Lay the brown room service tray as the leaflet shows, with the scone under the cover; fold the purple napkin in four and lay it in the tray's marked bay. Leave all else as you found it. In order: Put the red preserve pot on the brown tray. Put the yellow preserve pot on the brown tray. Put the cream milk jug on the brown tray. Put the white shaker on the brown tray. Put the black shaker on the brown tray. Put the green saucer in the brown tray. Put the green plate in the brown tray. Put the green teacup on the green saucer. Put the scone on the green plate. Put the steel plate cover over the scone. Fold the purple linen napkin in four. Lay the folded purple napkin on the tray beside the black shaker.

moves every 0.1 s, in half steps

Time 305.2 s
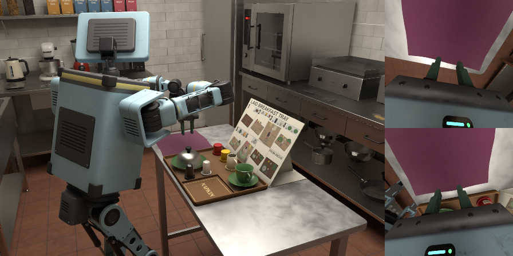C521 R489666653500600500594500535038e530594589 L474665698500600500407500464038e396613700

L503502504501504498500
hold
L500500500
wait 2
R503520499 L502520501
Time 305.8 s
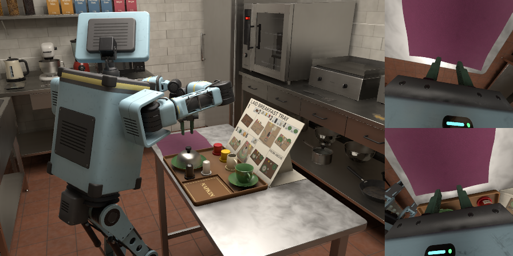C521 R489666653500600500594500535038e530594589 L474665698500600500407500464038e396613700

R504544500e500516504 L504542502
R504568500 L505566503499502502500
R506574501501502498500 L507574503e510530489
R504564500 L504566502e504524491
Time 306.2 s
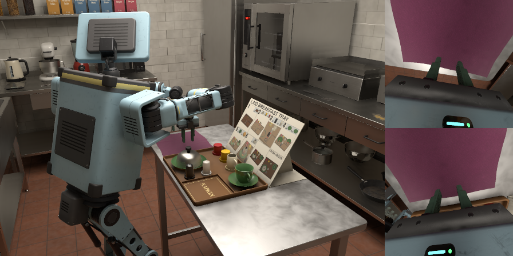C521 R489678653500600500594500535038e530600591 L475678699499600499406499465038e398619698

R501548498 L502548501
R499536497 L500536500
R500528500500500500462 L500528500501500498462
R502516501 L500518500
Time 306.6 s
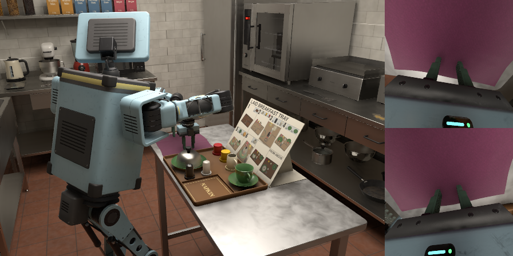C521 R489687653500600500594500534031e529605592 L475686699500600500406500465037e398623697

R500510500
L497514501
L499514502
hold
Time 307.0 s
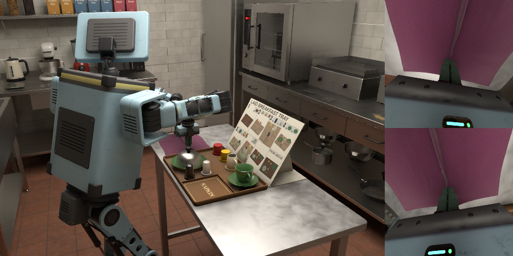C521 R489687653500600501594500535002e529605592 L475686699501600500406501465002e398623697

hold
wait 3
R500490500 L499494502
R502470501 L499474502
R504450502 L503450504
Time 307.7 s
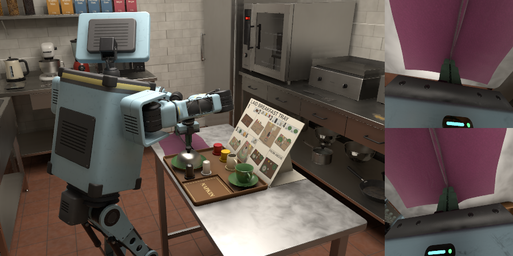C521 R490683653500600500594500535002e530604591 L475683699500600500406500465002e398622698

R506436501e502460492 L507434503
R510424502e502454490 L512424503
R515416505e504454486 L517418506
R517414506e502458486 L519416507
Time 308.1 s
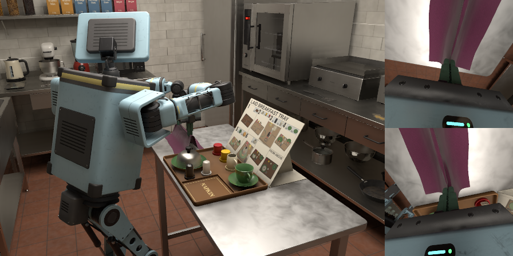C521 R492666654500600500594500535002e530595589 L478666700500600500406500465002e400614698

R519410507e499456488 L519412507
R519410507499500502500e500458487 L519410507
R514422502e498464490 L513422506
R493454497e497478496 L495454497
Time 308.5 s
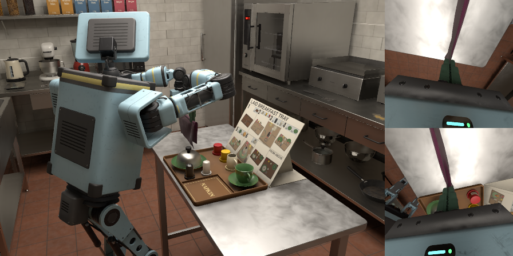C521 R496648655500600500594500534002e530586586 L481647701501600500406500465002e404604696

R469494490 L469494490
R450532483 L449534482499500502500
R442548482 L441548479
R437558479 L438558477e440528525
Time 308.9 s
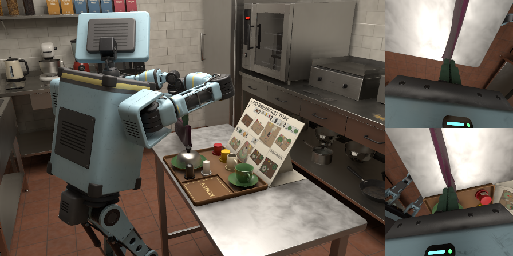C521 R485655651500600500594500535002e530587588 L470655697500600500406500465002e395607701

R438558477 L438556477
R440558478500500500500 L439556475
R441560479 L440562476
R443560480e480524533 L444560478
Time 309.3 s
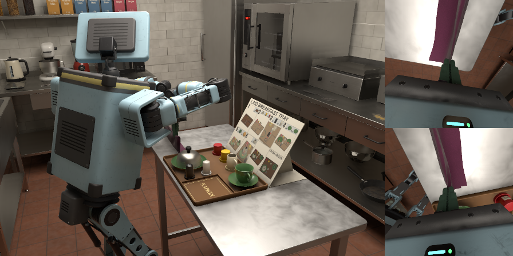C521 R472667646500600500594500534002e527593594 L457667692500600500406500465002e383614705

R445564481500500500500 L446562479
R447564481 L448562480
R451562481 L451560481
R460552486500500500500 L460552486
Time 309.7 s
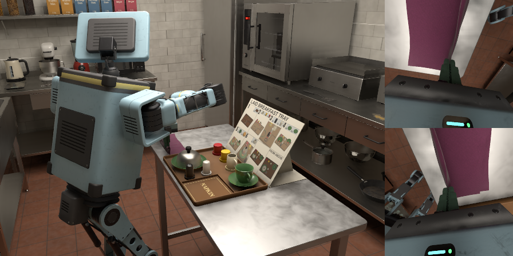C521 R461681642500600500594500535002e522600600 L446680688500600500406500465002e372621706

R474542490500500500522 L472542489500500500522
R488524497 L486524496
R496508498
hold
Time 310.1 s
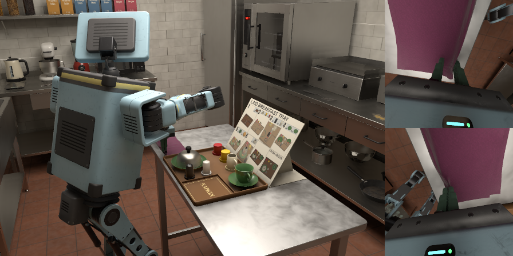C521 R458685641500600500594500535002e520603603 L444685687500600501406500465024e369624706

hold
hold
hold
hold
R498500499 L498500499
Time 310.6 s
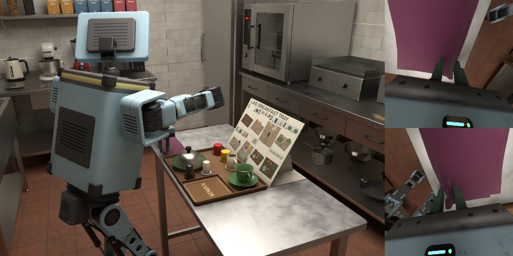C521 R458685641500600500594500535024e521603603 L444685687500600500406500465024e369624706

R490496498 L489496495
R477492493 L477492492
R464490487 L464490487
R459490485e478490523 L459490485
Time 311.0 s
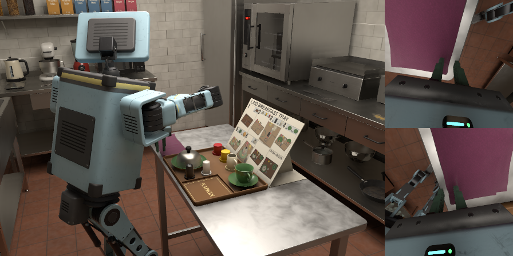C521 R453683639500600500594500535024e519603605 L438683685500600501406500465024e365623706

R468482489 L470484488e475486506
R485474495 L485474495
R495470497 L495470497
R498474499500498500500 L495474497
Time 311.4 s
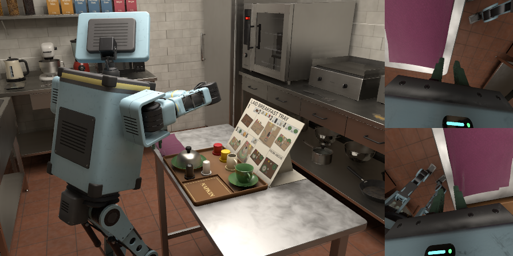C521 R449678638500600500594500535024e517599607 L435678684500600501406500465024e361620707

R506482507500492500500 L497480496498492499500
R519488516502482501500 L501488494498482499500
R533490524503472504500 L505490489498472499500
R542488529503466504500 L506488487496466498500
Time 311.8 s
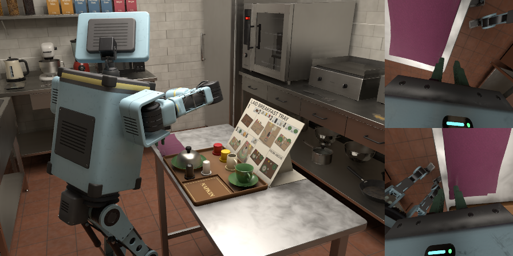C521 R454675642498600501587501549024e519598604 L435675682501600499413501451024e361619707

R545486530504464502500 L506486487496462498500
R545484532504462502500 L504486486496462498500
R543486531503462504500 L505486485497464496500
R545486530503462504500e513494482 L507486486497462496500
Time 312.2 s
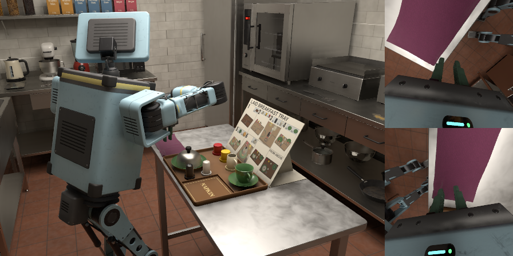C521 R464672649496600502570501571024e523597600 L436672679504600498430501429024e362620707

R544486530504462502500e512492484 L507484486496462498500
R543486531504462502524e511496485 L507484486496464498524
R539490530503462504500 L507488486497464496500
R534488532503462504500 L510488487499462497500
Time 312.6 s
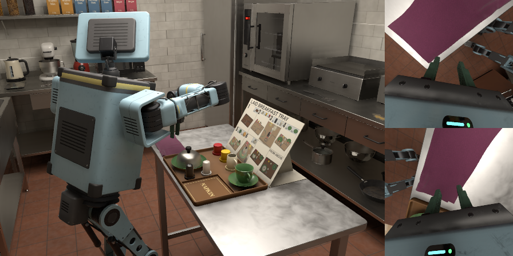C521 R473669656493600503547501588045e526597596 L438668676507600497453501412048e363620707

R524490529501462503500 L514490485499462497500e515496501
R515492529501462503500 L518492482499462497500e518496500
R509494528503462504500 L518494482499462497500
R504496529503464504500 L520496481499464497500
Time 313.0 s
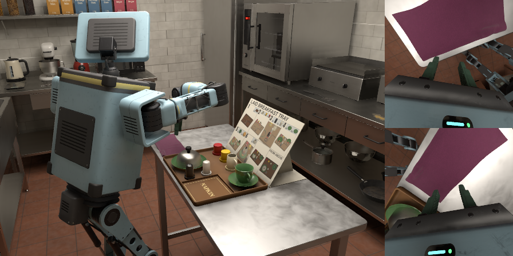C521 R476667662490599501520501598048e525598598 L442667672510600499480501402048e367619707

R502498528501464503500 L521496479500464496500
R502494528501462503500 L523494480500462496500
R502494528500462504500 L520496481499462497500
R502496528500462504500e482502520 L522496482499462497500
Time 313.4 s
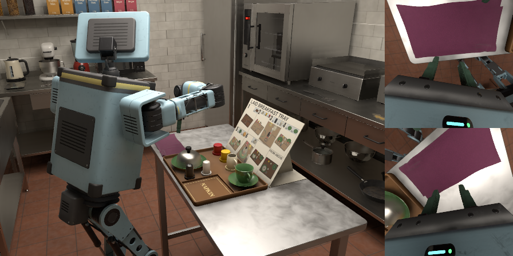C521 R476666668487599498492501600048e522600602 L446666668512599502508501400048e373621706

R502496528501462503500 L522496482500464496500
R501496527501464503500 L519496483500464496500
R501498521501472503500 L516496485499470497500
R502498514501480503500 L512496488499480497500
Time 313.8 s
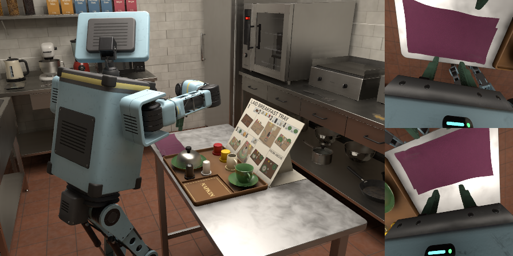C521 R476665673486599495469500595048e517601606 L450665664514599505531500405048e378622704

R501498507501488503500 L507498494501490498500
hold
R499500502 L500500500500498500500
hold
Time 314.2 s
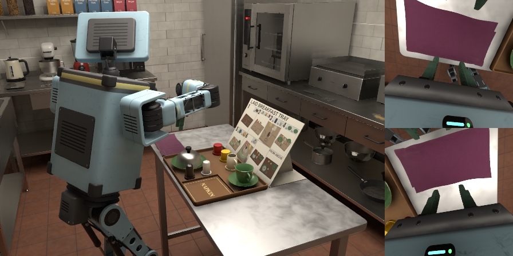C521 R476665674485599495465500594048e517602607 L451665664515599505535500406048e380622704

hold
hold
R492518498 L500520504
R481540498 L502542510
R472564498 L504562515e488524497
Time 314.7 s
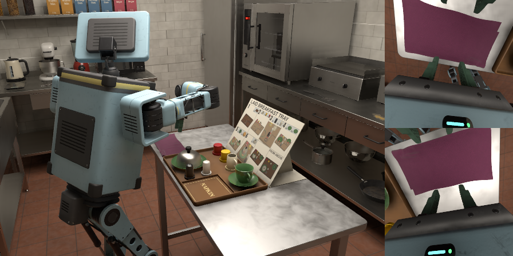C521 R474669674485599495465500594048e516604607 L451669665514599505535500406048e379625704

R472572498501500498500 L506572516e488526497
R481566498 L504564511
R492550498e490520506 L501548503
R500538500 L500534500
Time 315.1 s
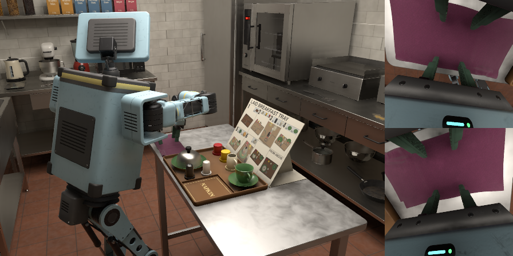C521 R470683673485599495465500594048e514611609 L452682667514599505535500406048e377630703

R501530498500500500460 L500528500500500500460
R500520500500500500460 L500518500500500500460
R500510500500500500490 L500508500500500500490
R500510500498500499490 L500506500500500500490
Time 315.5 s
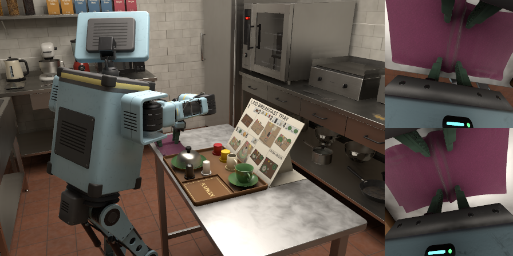C521 R470686674485599495466499594030e513613609 L452686667515599506535500406032e377632702

R501510498498500499490 L500506500500500500490
R501510498500500500490 L500508500500500500490
R501510498500500500492 L500508500500500500490
R501510498499500502490 L500508500497500501491
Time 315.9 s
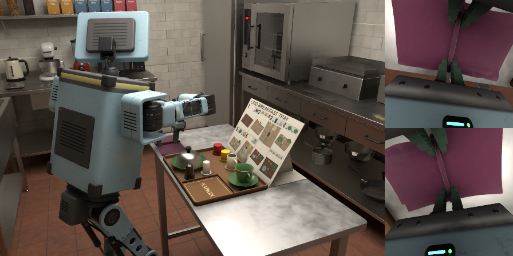C521 R470686673486599495466500594008e513613610 L452686667515599506535501406009e377632702

R501510498499500502495 L499506502497500501495
R501510498500500500495
hold
R503510499
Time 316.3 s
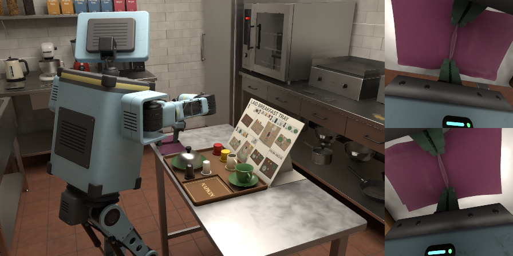C521 R470686673485599496466499594003e513613609 L452686667515599505535499406003e376632702

R503510499497500501500
hold
hold
R503492499 L499490502
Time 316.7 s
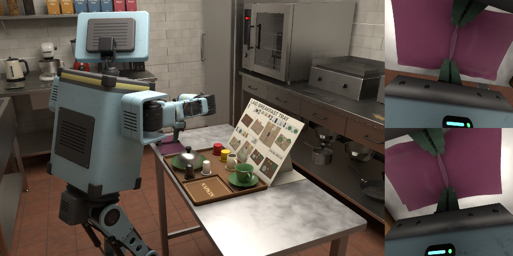C521 R470686673485599495466500594003e513613609 L452686667515599505535499406003e376632702

R503472499 L499470502
R501450503 L499450502
R500440500 L498440499
R500430500e506456496 L498430499
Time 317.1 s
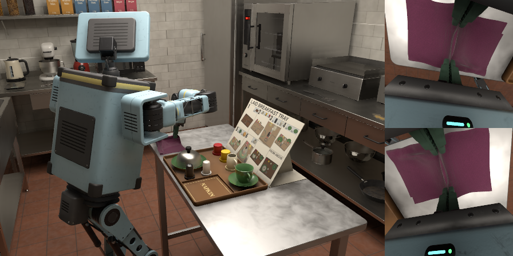C521 R470677673485599495465500594002e514609609 L452677667515599505535500406003e377628703

R500418500e506450496 L500420500
R500412500e504452495 L500416500
R500414500e502456496 L500416500
R499414502e497452496 L502416501
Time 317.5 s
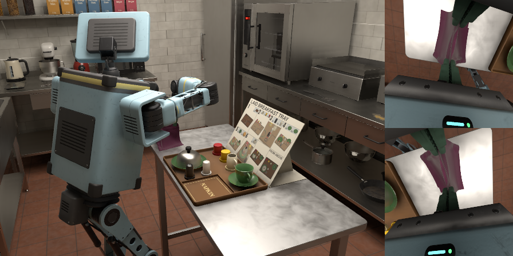C521 R470659673486599495466500594002e515598608 L452658667515599505535500406003e379619705

R500416500 L500416500
R499412502 L500414500502500501500
R500414500 L500416500e510434502
R500414500 L502416501e504420502
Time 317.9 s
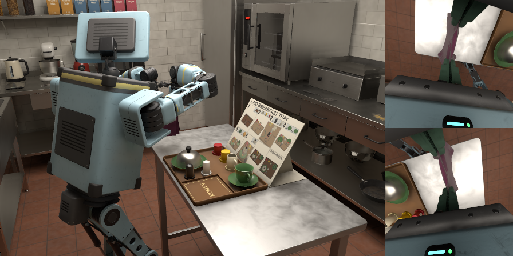C521 R470640673486599494466500594002e514589607 L452640667515599506534500406003e382607706

R500416500501500503500 L501416503e498418499
R500430500 L499430502e497430496
R500448500 L500448500e497452496
R500472500 L500474500e499478497
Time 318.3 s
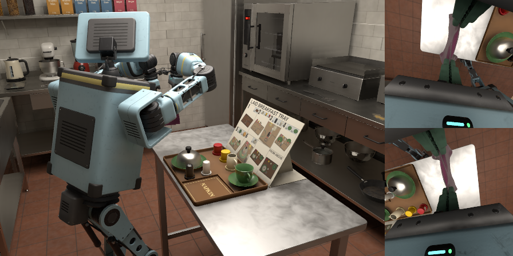C521 R470625673485599495466500594002e512582607 L452624667515599506534500406003e382592705

hold
hold
hold
L500500500
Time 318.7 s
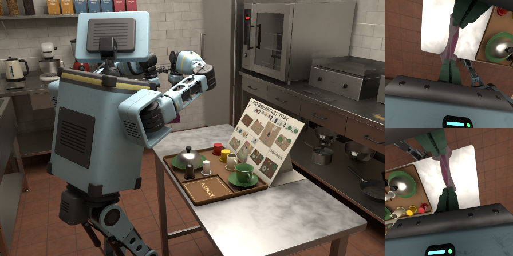C521 R470624673485599495466500594002e512581607 L452623667515599506534500406003e382591705

hold
B500500498
B499499492
B497497481
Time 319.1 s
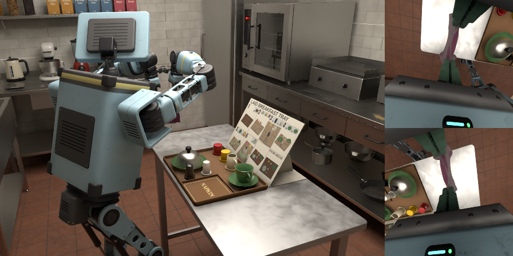C521 R471624673485599495467500594002e512581606 L453623667515599505534500406003e383591705

B495496469
B493494458
B491493449
B489492441
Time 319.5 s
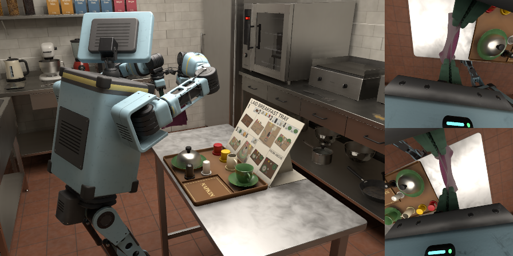C521 R482624660484599497478500598002e515581589 L463623656515599504522500402003e398591703

B488492433
B488491427
B487491424
B486490422
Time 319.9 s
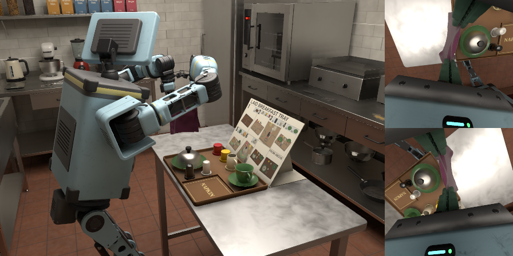C521 R497624635484599500499500600002e514581558 L477623635516599500501500400002e424591695

B486490421
B487491423
B488491426
B488491431
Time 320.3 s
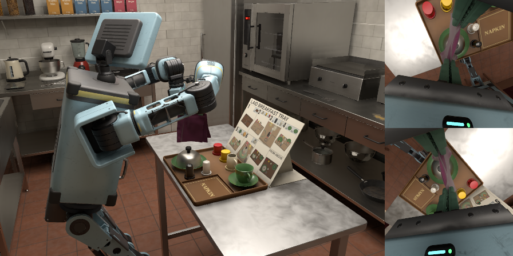C521 R507624605484599504523500597002e505581526 L488623610515599497478500403002e450591680

B489492437
R500500500498500499500 B490493444
B492494454
L501500503 B494496464
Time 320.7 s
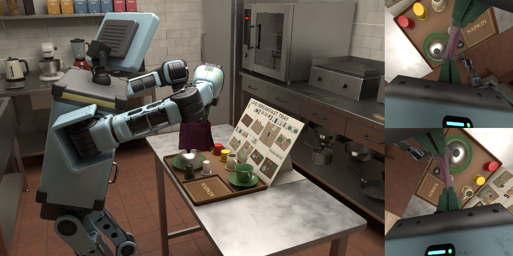C521 R509624581485599506539500592002e494581505 L491623589514599494461500408002e466591665

B496497475
B498498486
hold
hold
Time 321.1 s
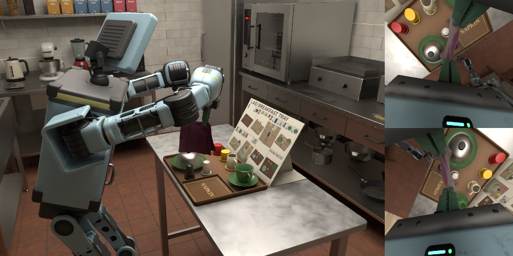C521 R509624575486599507543500590002e491581499 L492623583514599494457500410002e470591660

hold
hold
hold
hold
